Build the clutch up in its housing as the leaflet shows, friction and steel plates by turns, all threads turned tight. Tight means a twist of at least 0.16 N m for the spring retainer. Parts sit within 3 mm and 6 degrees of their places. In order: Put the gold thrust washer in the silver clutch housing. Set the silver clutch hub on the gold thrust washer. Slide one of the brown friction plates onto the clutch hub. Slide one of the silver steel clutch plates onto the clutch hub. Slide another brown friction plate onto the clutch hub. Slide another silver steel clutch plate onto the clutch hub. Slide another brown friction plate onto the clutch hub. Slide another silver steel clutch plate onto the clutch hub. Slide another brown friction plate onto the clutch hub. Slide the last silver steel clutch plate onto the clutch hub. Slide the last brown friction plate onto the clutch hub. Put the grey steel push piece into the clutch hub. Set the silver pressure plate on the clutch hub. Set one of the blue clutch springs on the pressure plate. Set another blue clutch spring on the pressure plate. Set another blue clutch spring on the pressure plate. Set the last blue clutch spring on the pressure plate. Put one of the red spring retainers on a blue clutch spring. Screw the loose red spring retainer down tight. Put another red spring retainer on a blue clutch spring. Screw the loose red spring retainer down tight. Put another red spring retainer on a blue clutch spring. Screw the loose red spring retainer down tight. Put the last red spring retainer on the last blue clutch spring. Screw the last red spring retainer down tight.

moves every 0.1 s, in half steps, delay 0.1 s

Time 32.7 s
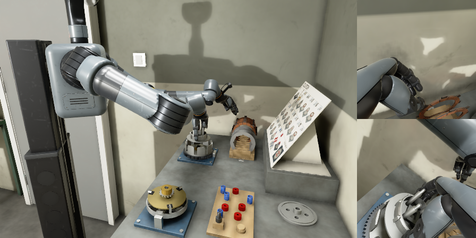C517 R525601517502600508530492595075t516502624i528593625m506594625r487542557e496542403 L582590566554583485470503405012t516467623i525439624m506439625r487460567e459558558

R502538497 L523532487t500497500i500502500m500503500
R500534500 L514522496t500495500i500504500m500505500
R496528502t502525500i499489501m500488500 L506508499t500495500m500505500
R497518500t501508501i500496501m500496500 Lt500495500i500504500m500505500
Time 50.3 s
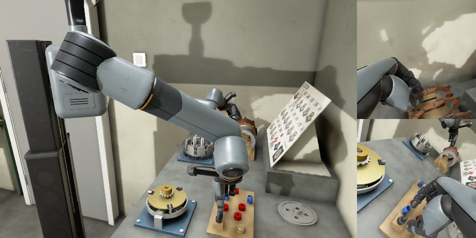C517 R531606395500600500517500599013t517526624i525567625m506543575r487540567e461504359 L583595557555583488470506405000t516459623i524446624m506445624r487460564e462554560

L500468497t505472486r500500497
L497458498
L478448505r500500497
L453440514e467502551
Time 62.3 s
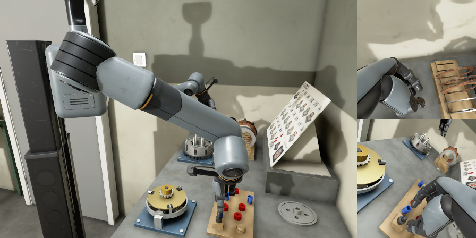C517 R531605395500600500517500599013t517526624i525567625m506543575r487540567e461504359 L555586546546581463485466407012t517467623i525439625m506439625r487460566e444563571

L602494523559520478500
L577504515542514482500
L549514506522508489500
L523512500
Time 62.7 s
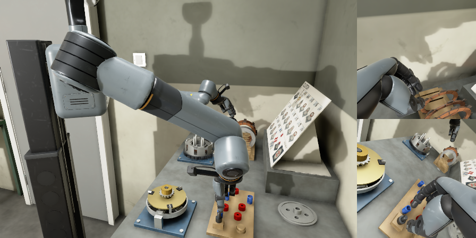C517 R531606395500600500517500599013t517526624i525567625m506543575r487540567e461504359 L574586551554583486471503404012t517467623i525439625m506439625r487460566e456554568

L506504499502500497500
hold
hold
hold
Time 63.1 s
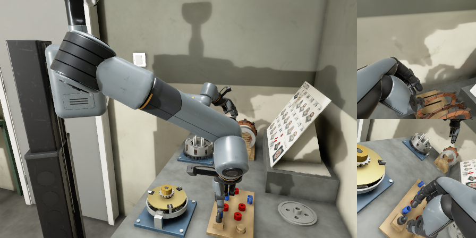C517 R531605395500600500517500599013t517526624i525567625m506543575r487540567e461504359 L576587551555582488470506405012t517467623i525439625m506439625r487460566e458554566

hold
L511516499500502500500
L522532495
L525536494
L522530495t500498500i500504500m500503500
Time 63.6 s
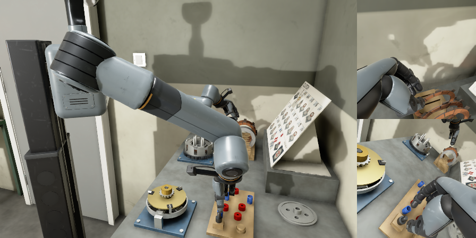C517 R531605395500600500517500599013t517526624i525567625m506543575r487540567e461504359 L578591551555583488470506405012t517467623i525439625m506439625r487460566e459554563

L512518497t500496500i499506500m500505500
L503506500t500496500i499506500m500505500
Lt500496500i499506499m500506499
Lt500496500i500505499m500506499
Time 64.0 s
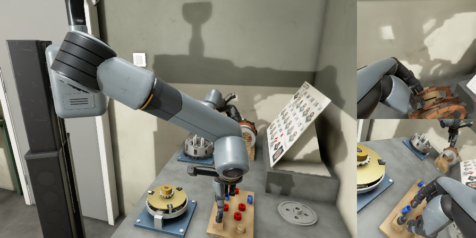C517 R531606395500600500517500599013t517526624i525567625m506543575r487540567e461504359 L581595550555583488470506405005t517464623i524444625m506443625r487460566e461554560

L500500500t500496500i500501500m500505500
Lt501495499i500504499m500502499
Lt502483493i499510496m500507495r500500498
L500492500t504473487i499515493m500513492r500500497
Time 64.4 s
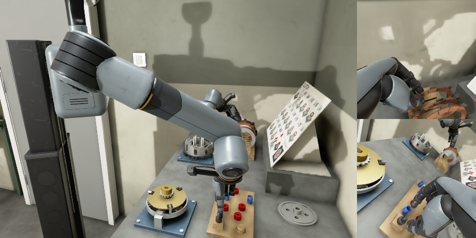C517 R531605395500600500517500599013t517526624i525567625m506543575r487540567e461504359 L581595550555582488470506405000t517462624i524446625m506446625r487460566e461554560

L500482497t504471485i499517492m500514491
L500466497t505471485i499517492m500515492r500500497
L494458498t505471486r500500497e499488517
L478448505e488490534
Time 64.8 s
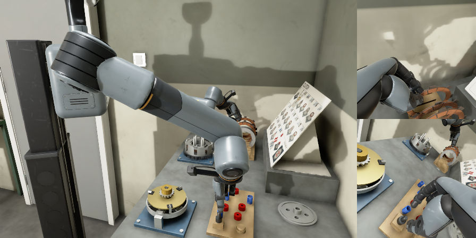C517 R531605395500600500517500599013t517526624i525567625m506543575r487540567e461504359 L581590550555582488470506405000t516460623i524447625m506447624r487459563e462553561

L454442512r500500497
L424436524499500502500
L398438531496500502500
L382444523484498508500r500499498e424512567
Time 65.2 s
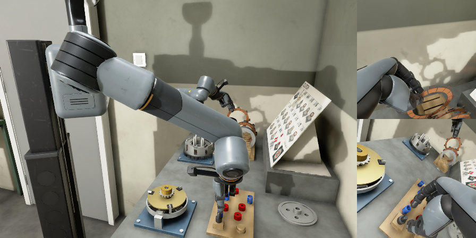C517 R531606395500600500517500599013t517526624i525567625m506543575r487540567e461504359 L569577553555582487470506405000t516460623i524447625m506447624r487459559e456553570

L381456508470496515500e430512549
L403480481451494523500e453520517
L424506460438492530500r500499499
L437520450433492533500
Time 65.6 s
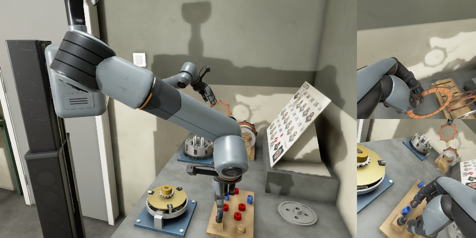C517 R531605395500600500517500599013t517526624i525567625m506543575r487540567e461504359 L546570552547582466474476406000t516460623i524447625m506447624r487458558e441557580

L441524448430492534500
L441530448430492534500
L441540448431492532500e467536477
L443556450432492530500e454532487
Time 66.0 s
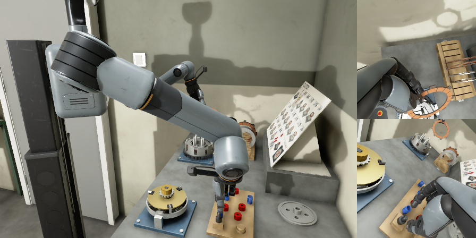C517 R531606395500600500517500599013t517526624i525567625m506543575r487540567e461504359 L533575540532564431491429430000t516460623i524447625m506447624r487458557e437566574

L448566453439492528500e451538479
L460560463451494523500
L473544476468496515500
L486522489484498508500
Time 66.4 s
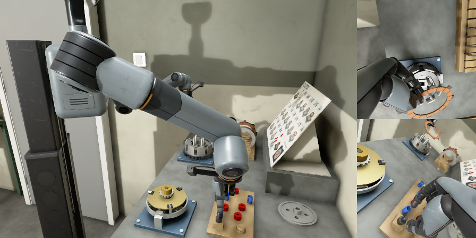C517 R531605395500600500517500599013t517526624i525567625m506543575r487540567e461504359 L523586531527538412509407463000t516460623i524447625m506447624r487458557e427574569

L495508496
L500502500499500502500
L500500500
R499498504 L500496500
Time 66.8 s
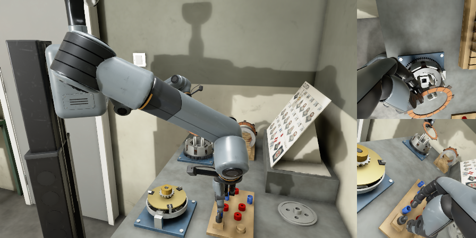C517 R531605395500600500517500599013t517526624i525567625m506543575r487540567e461504359 L522588530527534410512406468000t516460623i524447625m506447624r487458557e425575567

R494486521500498500500 L500486500
R488472544497494500500 L498472503
R481456572496490499500 L489460514e498480532
R477444597496486499500 L478458534e483464560
